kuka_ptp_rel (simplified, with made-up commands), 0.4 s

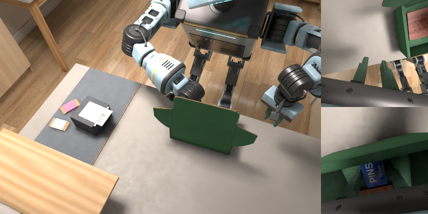R joints 135 6 -103 77 -76 81 -24, 546 14 18, -1 0 -100, -100 -4 1, 54. L joints 153 52 -100 99 110 -99 20, 508 295 163, -1 -1 -100, -45 -89 1, 28. Torso joints 295. Base. Camera 1071 152 941, -51 -25 -83, -38 92 -5

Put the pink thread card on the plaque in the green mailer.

R: PTP_REL {A1 7.91, A2 2.83, A3 3.36, A4 -0.58, A5 6.23, A6 7.06, A7 -2.83}
L: PTP_REL {A1 0.06, A2 -0.13, A3 0.03, A4 -0.11, A5 0.05, A6 -0.07, A7 0.03}
